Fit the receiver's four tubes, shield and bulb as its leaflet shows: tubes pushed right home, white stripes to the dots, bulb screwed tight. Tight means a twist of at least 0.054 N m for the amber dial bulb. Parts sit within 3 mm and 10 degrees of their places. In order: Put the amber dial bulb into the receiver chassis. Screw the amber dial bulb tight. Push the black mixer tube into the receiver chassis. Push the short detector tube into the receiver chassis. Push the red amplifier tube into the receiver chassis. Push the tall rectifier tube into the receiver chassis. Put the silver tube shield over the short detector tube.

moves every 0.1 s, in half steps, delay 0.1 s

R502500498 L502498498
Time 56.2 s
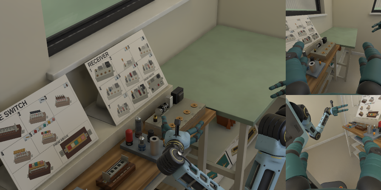C531 R642746654425507435439528574112t519434631i519566631m481566631r481434631e748764653 L536740592522507597597503478112t519566631i519434631m481434631r481566631e586778526

R502496498 L502494498
R502484500e500486500 L502484500e500486500
R502468500e500470500 L502470500e500470500
R502452500e500454502 L502452500e500454500
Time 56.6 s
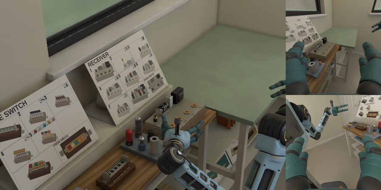C531 R642745654425507435439529574112t519434631i519566631m481566631r481434631e748763654 L536738592522507597597502478112t519566631i519434631m481434631r481566631e585778526

R502440498e500446504 L502438498e496446500
R502436498e500444504 L502434498e494444500
R500438498e500446502 L502438498e496444500
R500444498e500446500 L502444500e500446500
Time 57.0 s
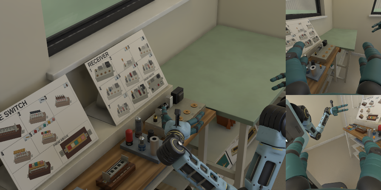C531 R643735654425507435439529574112t519434631i519566631m481566631r481434631e748755654 L536729592522507597597502478112t519566631i519434631m481434631r481566631e585770526

R502446500e500446500 L502446500e500446500
R502446500e500446500 L502446500e500446500
R502448500e500446498 L502446498e502446500
R502444498e500446500 L502444498e500444500
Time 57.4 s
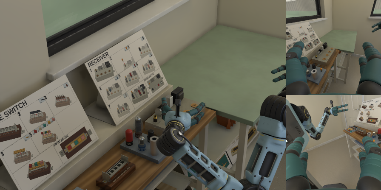C531 R642726654425507435439529574112t519434631i519566631m481566631r481434631e748746654 L536720592522507597597502478112t519566631i519434631m481434631r481566631e585761526

R502446498e500446498 L500446498e500446500
R502446498e500446500 L500446498e500446500
R502450498e500446498 L502450498e502448500
R502460498e500448494 L502458500e508450502
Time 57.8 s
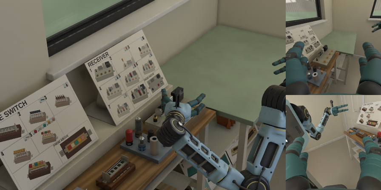C531 R642718654425507435439529574112t519434631i519566631m481566631r481434631e748737654 L535711592522507597597503478112t519566631i519434631m481434631r481566631e585752526

R502474500
hold
L502496498
hold
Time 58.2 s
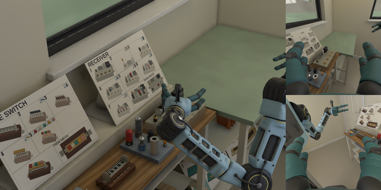C531 R643714654425507435439529574112t519434631i519566631m481566631r481434631e748731653 L536707592522507597597503478112t519566631i519434631m481434631r481566631e586745526

hold
hold
B501502502
B506508511
B513518524
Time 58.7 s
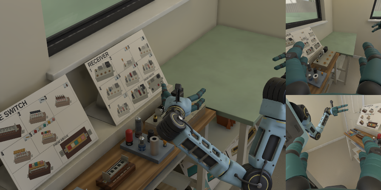C531 R642713654425507434438528573112t519434631i519566631m481566631r481434631e747731654 L535707591522507597598503478112t519566631i519434631m481434631r481566631e585745526

B519529538
R484500496 B524539550
B529546559
B532551565
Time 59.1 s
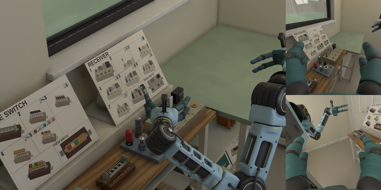C531 R616714648434507425430528565112t519434631i519566631m481566631r481434631e725731661 L518707572509507599600503491112t519566631i519434631m481434631r481566631e578745516

B532553568
B532552567
B530548563
B527543556
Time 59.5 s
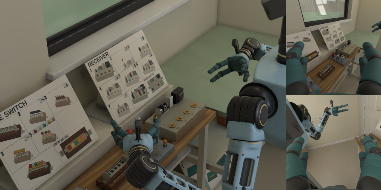C531 R575714632451507413418529549112t519434631i519566631m481566631r481434631e681731667 L495707538489507599599502511112t519566631i519434631m481434631r481566631e566745496

B522535546
B516525533
B510515519
hold
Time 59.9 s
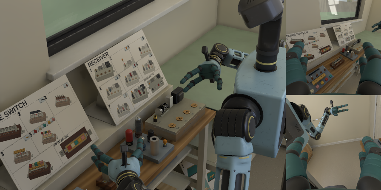C531 R553713618462507408412529539112t519434631i519566631m481566631r481434631e650731666 L485707515476507597597502524112t519566631i519434631m481434631r481566631e560745480

hold
hold
hold
hold
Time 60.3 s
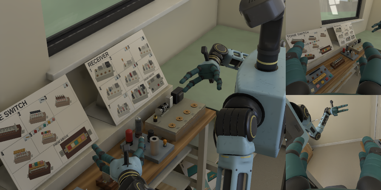C531 R553713619462507408412528538112t519434631i519566631m481566631r481434631e647731665 L486706515476507597597503524112t519566631i519434631m481434631r481566631e560745479

hold
hold
hold
hold
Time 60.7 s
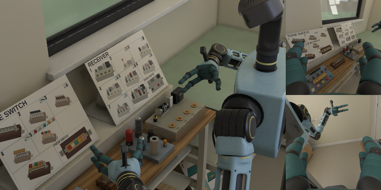C531 R552713618462507408412529538112t519434631i519566631m481566631r481434631e647731666 L485707514476507597597502524112t519566631i519434631m481434631r481566631e560745479

hold
hold
hold
R502502498502500502500
